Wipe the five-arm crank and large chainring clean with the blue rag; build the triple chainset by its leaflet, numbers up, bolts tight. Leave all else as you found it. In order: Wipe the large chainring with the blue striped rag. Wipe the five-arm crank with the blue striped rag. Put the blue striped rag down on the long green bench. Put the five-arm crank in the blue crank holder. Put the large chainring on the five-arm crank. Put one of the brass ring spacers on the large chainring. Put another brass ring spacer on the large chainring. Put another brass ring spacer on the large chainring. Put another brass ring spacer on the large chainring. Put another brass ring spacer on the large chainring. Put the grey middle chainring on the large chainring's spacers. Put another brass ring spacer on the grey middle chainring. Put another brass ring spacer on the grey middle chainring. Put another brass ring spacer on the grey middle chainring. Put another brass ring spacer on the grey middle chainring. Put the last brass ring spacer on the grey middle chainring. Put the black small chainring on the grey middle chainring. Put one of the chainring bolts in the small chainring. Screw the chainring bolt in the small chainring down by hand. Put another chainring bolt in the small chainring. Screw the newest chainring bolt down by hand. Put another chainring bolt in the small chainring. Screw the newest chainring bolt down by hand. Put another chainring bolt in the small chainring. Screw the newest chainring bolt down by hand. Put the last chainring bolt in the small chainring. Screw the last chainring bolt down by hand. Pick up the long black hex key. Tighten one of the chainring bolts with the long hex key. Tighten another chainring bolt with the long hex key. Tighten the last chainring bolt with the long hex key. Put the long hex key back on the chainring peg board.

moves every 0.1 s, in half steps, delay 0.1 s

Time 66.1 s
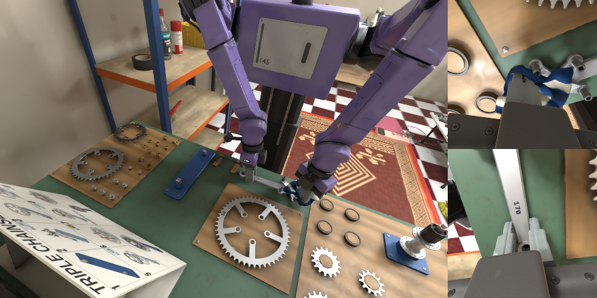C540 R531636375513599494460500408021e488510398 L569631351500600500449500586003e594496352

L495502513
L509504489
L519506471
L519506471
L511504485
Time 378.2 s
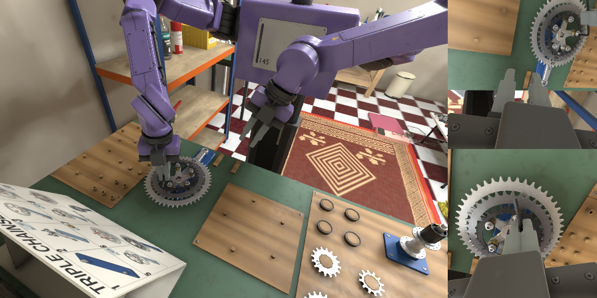C540 R464613352500600500401500483004e450514419 L518582359465594499413468538021e618499348

R502504510502464501500e479510524
Re484510517
hold
R503502497
hold
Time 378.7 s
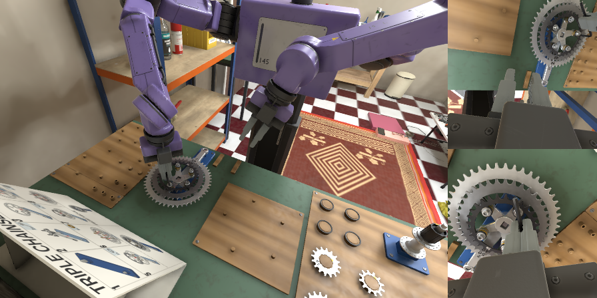C540 R464613353500600500408500461004e447516422 L518582359466594499413468538021e618498348

hold
R503506497496498500500
R505512493493496501500
R505516493
R504516495496500500500
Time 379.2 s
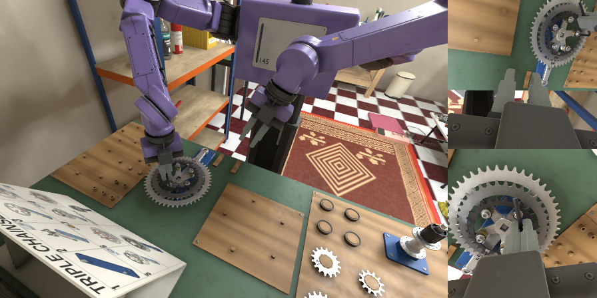C540 R465614353500600498408499460004e447517422 L518582359466594499413468538021e618498348

R500512496497508501500
R497506497498516499500
R493506495500520500500
R493502495500522500500
R493504497500524500500
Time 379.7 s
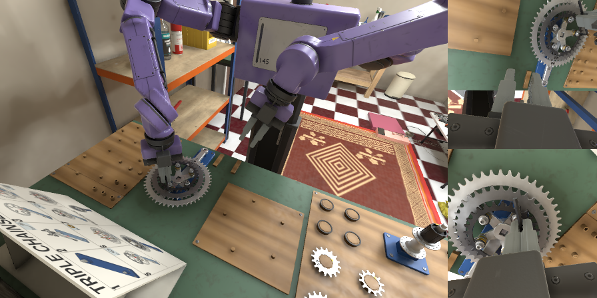C540 R464616352499600497405498468004e447517421 L518582359466594499413468538021e618498348

R493504497500524500500
R493504497500524500500
R491504496500526500500
R491504496499530502500
R488504497499536502500
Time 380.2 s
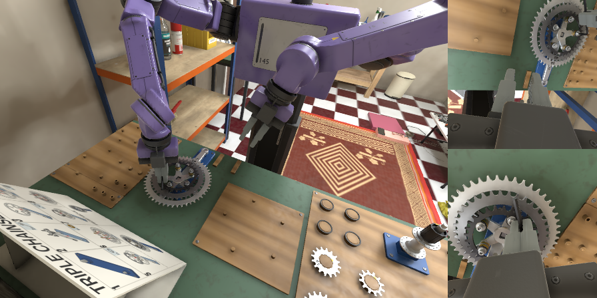C540 R462616352499600497401499485004e448516421 L518582359466594499413468538021e618498348

R484504497499544502500e490500513
R478504500500554500500
R475504502500564500500
R474504504500566500500
R481504503500550500500
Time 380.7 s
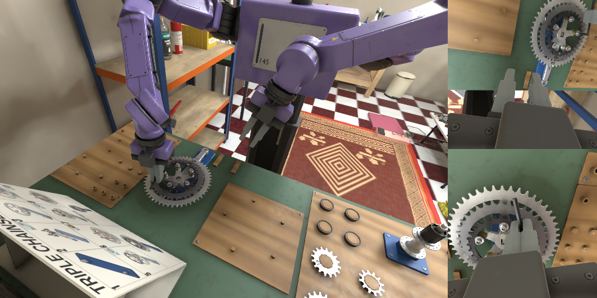C540 R458616352498600497402499521004e449514420 L518582359466594499413468538021e618499348

hold
hold
hold
R490504504501528503500
R480504511501554503500e488494517
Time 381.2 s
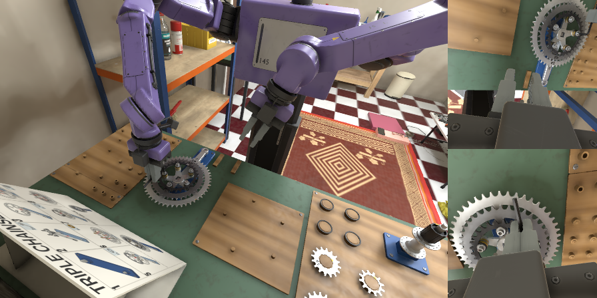C540 R456616353498600498407499536004e450513420 L518582359466594499413468538021e618499348

R472504519502574501500
R473504523500580500500
R475504528502580501500
R478504532502580501500e494482519
R483502536502580501500e494480519
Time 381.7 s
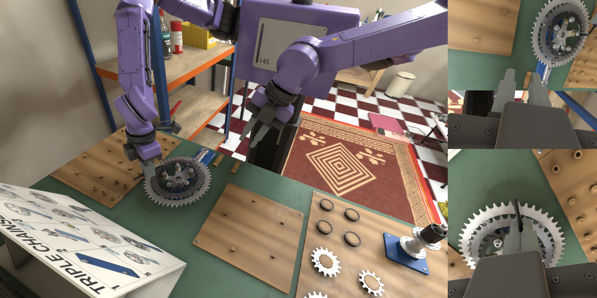C540 R451616356497600499437499577004e450510421 L518582359466594499413468538021e618498348

R487502540502582501500e493480521
R492502544504582502500
R497502549504582502500
R505502550504580502500
R509502550504576500500
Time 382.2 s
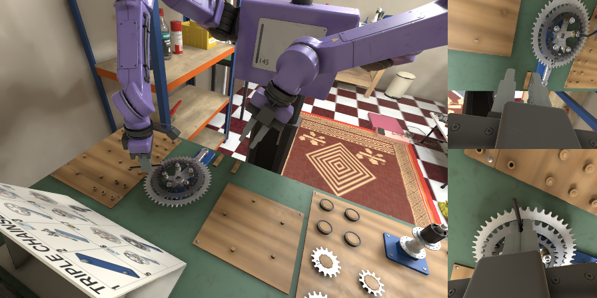C540 R448616362497600500490500599004e452504423 L518583358466594499413468538021e618499348

R511502541504554500500e499486513
hold
hold
hold
hold
R507502503505486498500
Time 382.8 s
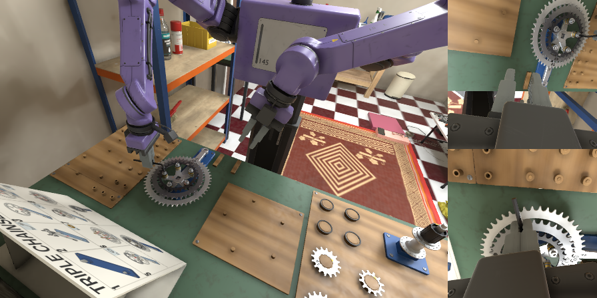C540 R449616365497600500518501598004e455499423 L518583358466594500413468538021e618499348

R503502488505470498500
R502500486504470500500
R504496486502476501500
R505488487502474501500
R512478481500456500500 L504502495
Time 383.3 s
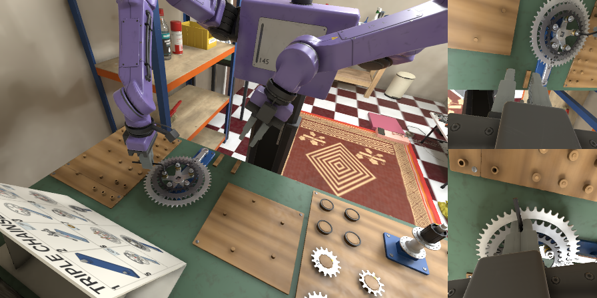C540 R449616364497600502504498600004e454502422 L518582359466594499413468538021e617499348

R529478473500426500500e475514518
R542486468500402500500e476524511
R556496465500384500500e476534505 L504502500
R564502466500380500500e479534504 L503504499
R573502472500378500500e481530505
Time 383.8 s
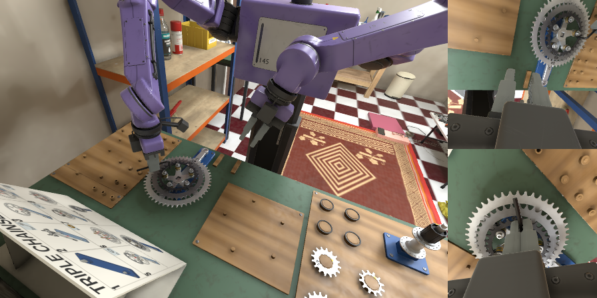C540 R456612358497600500444498583004e453505422 L519582359466594499413468538021e618498348

R578502479500378500500e483528504
R583500488500376500500e482526506
R585500495500376500500
R587502504500376500500
R586504513500378500500e483520510
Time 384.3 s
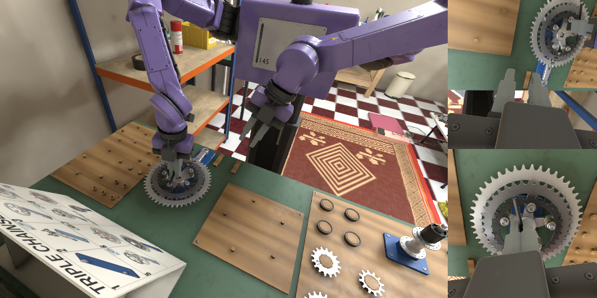C540 R473612355498600497400498505004e452510419 L518582359466594499413468538021e618498348

R581506519501382498500e479522513
R570508523501394498500e476526516
R547508518501428498500
R524506510500464500500
hold
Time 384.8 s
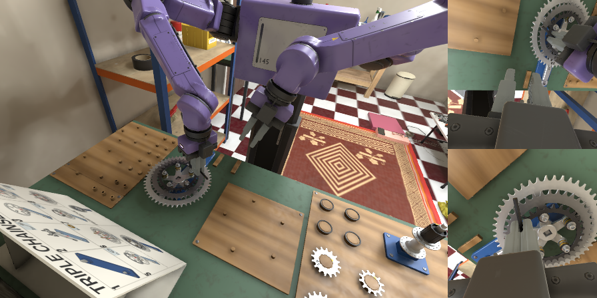C540 R487613359500600497424498435004e451514418 L518582359466594499413468538021e618499348

hold
R503500499500500500500
R503502497
R506504496502500496500
R509510493503498493500
R507512494
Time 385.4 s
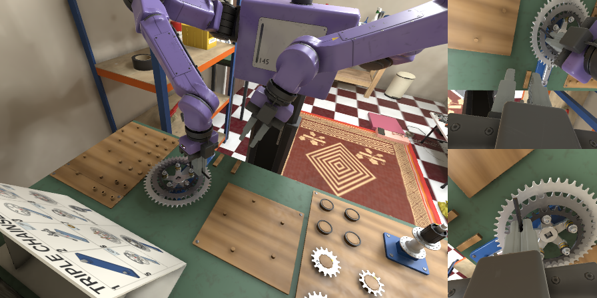C540 R488614359502600497425499433004e451514418 L518582359466594499413468538021e618499348

R504514495500500496500
R500512496499508497500
R498508495500516500500
R494508493500522500500
R494508493500524500500
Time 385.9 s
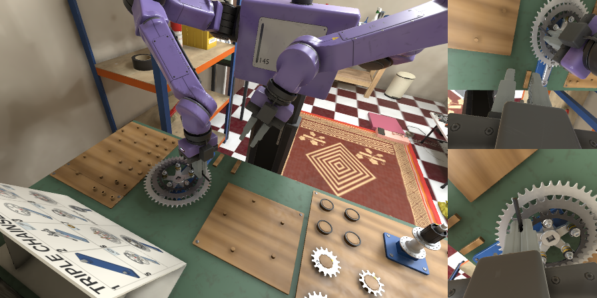C540 R488615358504600498423502437004e451516417 L519582359465594499413468538021e618498348

R492508492500524500500
R492508494498524499500
R492508494498524499500e481506518
R492508494498526499500
R490508493500530500500
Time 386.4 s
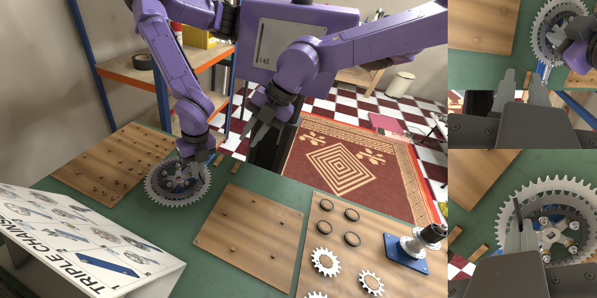C540 R486615357504600497413502452004e452515417 L519582359465594499413468538021e618498348

R488508493500536500500
R483508493500544500500
R479508493498552499500
R475508494498562499500e486494518
R474506495497566501500e486494518
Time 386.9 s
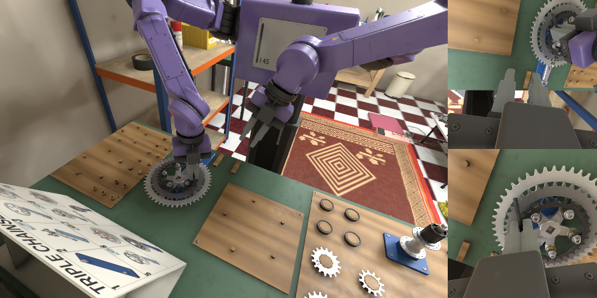C540 R483615355503600496402502480004e453513417 L519582359466594499413468538021e618498348

R480506496499550502500e487496516
R490506498e489494515
Re487500514
hold
hold
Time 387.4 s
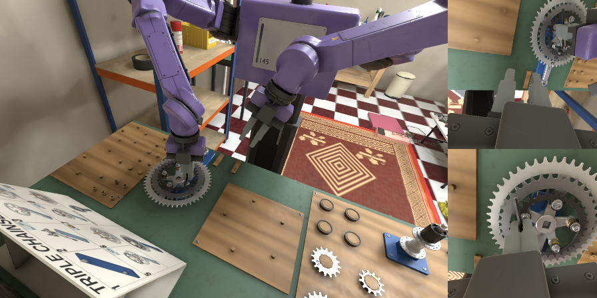C540 R480615355501600496400502506004e453511417 L518582359466594499413468538021e618499348

R496506498498512499500
R492506499498522499500
R488506502500532500500
R488506502499532502500
R488506502499534502500
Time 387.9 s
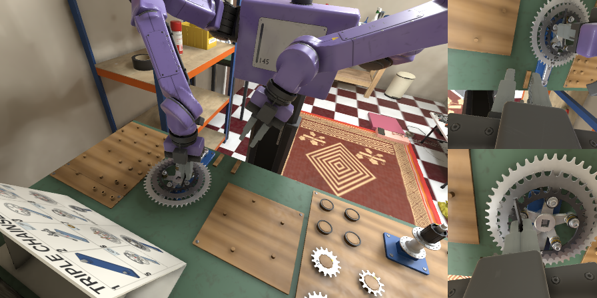C540 R478616355501600496402502519004e453511417 L518582359466594499413468538021e618499348

R488506502499534502500
R488506503500534500500
R488506503500534500500e486496518
R488506503499534502500e486496518
R487506505499534502500
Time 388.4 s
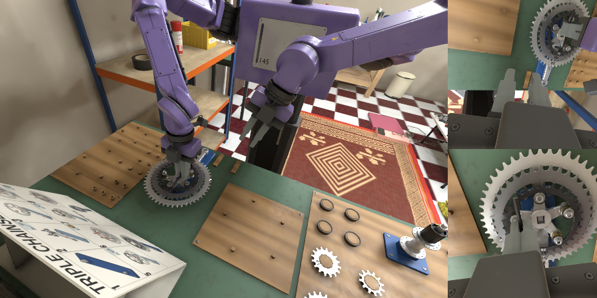C540 R476616356501600496409502542004e454508418 L518582359466594499413468538021e618499348

R487506505499534502500
R489506506499534502500
R489506506499534502500
R491506507499532502500
R494506504499522502500
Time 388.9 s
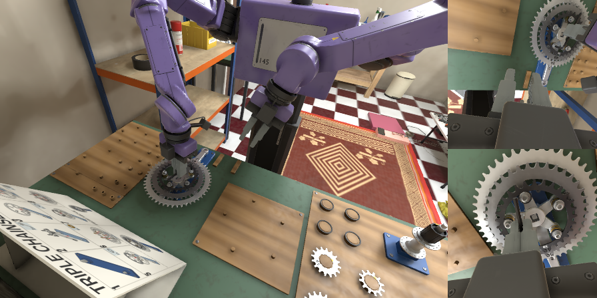C540 R473616358499600496423502563004e455506418 L518582359466594499413468538021e618499348

R497506503499512502500
hold
hold
hold
R501502498
R501496498499498502500
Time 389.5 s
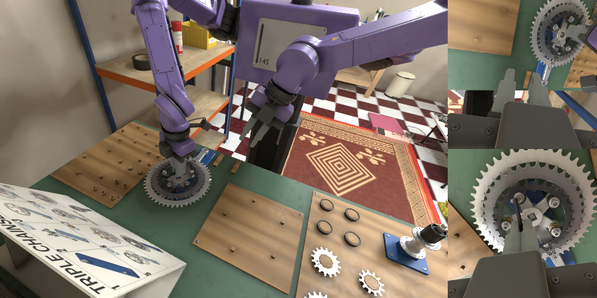C540 R473616358499600496428502569004e456505418 L518582359466594499413468538021e618499348

R504488495499486502500
R508482491500468500500e473508523
R516484487502438501500e465524522
R522490483500412500500
R528498486500394500500
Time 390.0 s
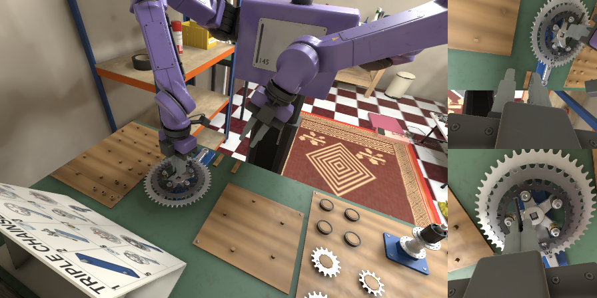C540 R474613357499600495417502556004e454505419 L518582359466594499413468538021e618499348

R530502491500390500500
R531506498500392500500e469536517
R531508504500404500500e468536519
R522508505500434500500
hold
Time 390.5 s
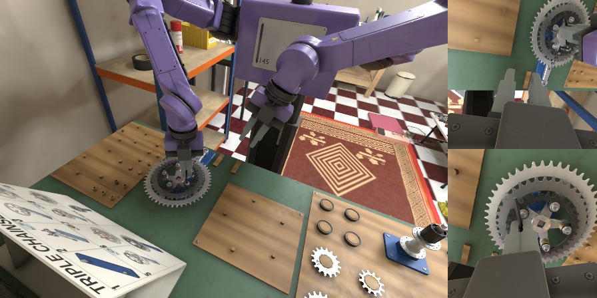C540 R479613356503600496402502481004e451512420 L518582359466594499413468538021e618498348

hold
R503502499500498500500
hold
hold
R510504498499500502500
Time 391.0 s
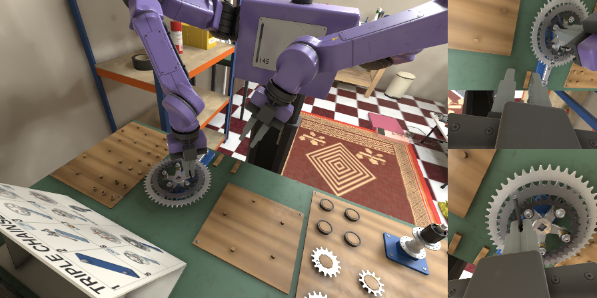C540 R481613356503600496406502467004e450513420 L518582359466594499413468538021e617498348

R516504498497500503500
R523506497496498505500
R521506496494498504500
R517510496
R508514497
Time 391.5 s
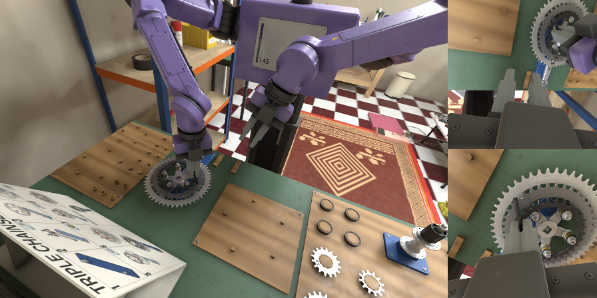C540 R484614356501600494406499466004e451512418 L518582359466594499413468538021e617498348

R501512498500508500500
R495508496500516500500
R495504496500522500500
R493504497500524500500
R493504497500524500500e484502517
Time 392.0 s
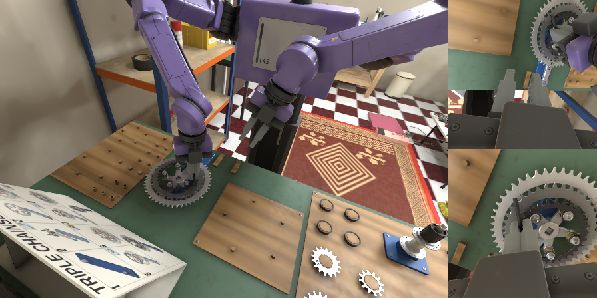C540 R483616356500600493403499475004e452512417 L518582359466594499413468538021e617498348

R493504497500524500500
R493504497500524500500
R492504499499526502500
R490504498499530502500
R487504499499536502500
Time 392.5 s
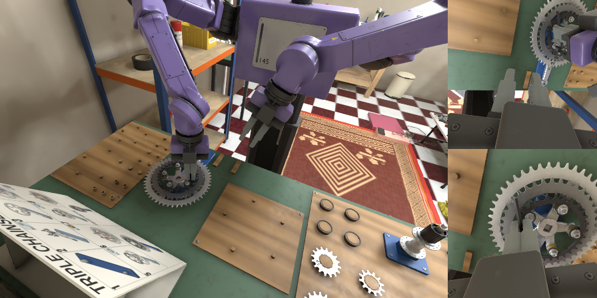C540 R481616355499600493400499492004e453511417 L518582359466594499413468538021e617498348

R485504500500544500500e489494515
R480504502500554500500e489492515
R476504505500564500500e491490516
R475504507500568500500e495486513
R482504506502550501500e495488513
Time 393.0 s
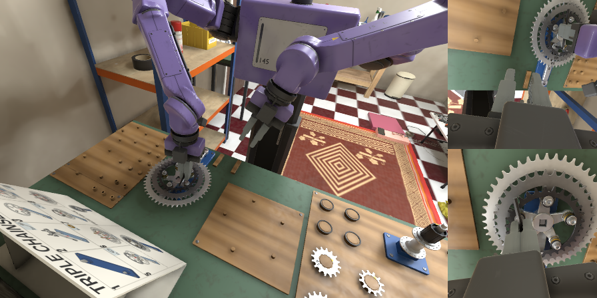C540 R477616356497600494404499528004e454509417 L518582359466594499413468538021e618498348

Re491496511
R499504502501510503500
hold
hold
hold
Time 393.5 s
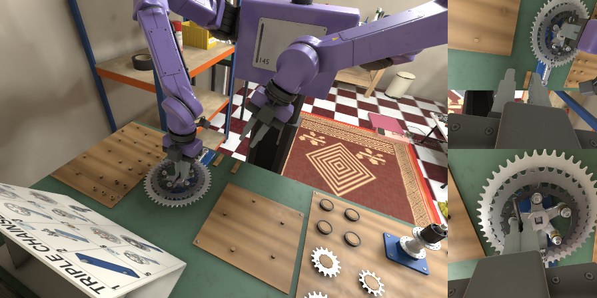C540 R475616356495600494409498542004e455507417 L518582359466594499413468538021e618498348

R491504507500528500500
R481504514500552500500
R475504522501570498500e492484518
R476506527502574501500e492484518
R476506531502576501500
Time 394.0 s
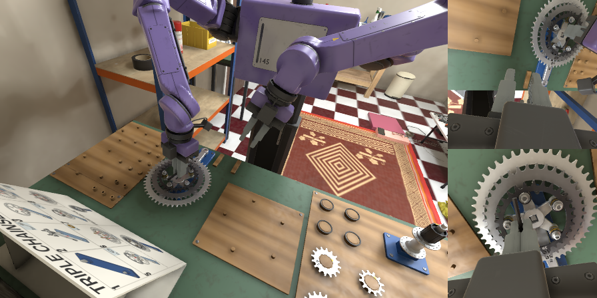C540 R473616358495600495424500565004e456505417 L519582359466594499413468538021e618498348

R479506534504576502500
R484506539504576500500
R488506543504576500500
R494506545504576500500e505476513
R499506549504576500500e506478511
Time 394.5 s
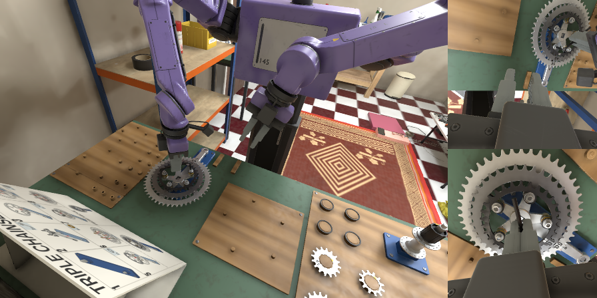C540 R469616363494600498468500595004e459499418 L518583358466594499413468538021e618499348

R505506550504576500500e509478508
R509506550504572500500e512478507
R511506541506552501500e506486507
R512504533506530501500e494496508
hold
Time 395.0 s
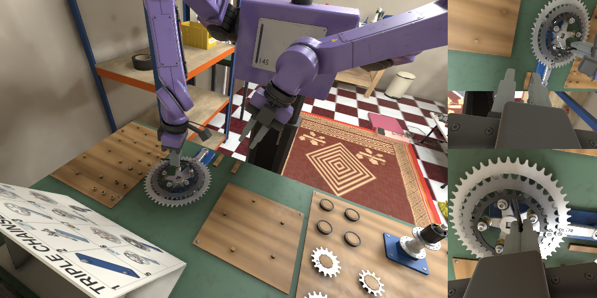C540 R469616369494600500514501599004e464494418 L518583358466594500413468538021e617499348

hold
hold
R507506503504486500500
R505504487504470500500
R504502484504470500500
R502498486501478498500
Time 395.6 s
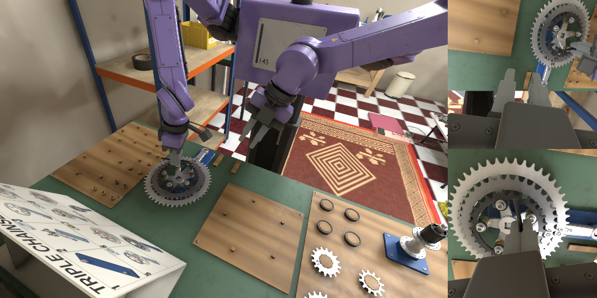C540 R469616369493600502510499599004e464495417 L518582359466594499413468538021e617498348

R500488480501472498500
R497478466500450500500 L504502495
R494478447500416500500e450534520
R492488431500390500500e444554515
R495498426500374500500e443566511 L503502499
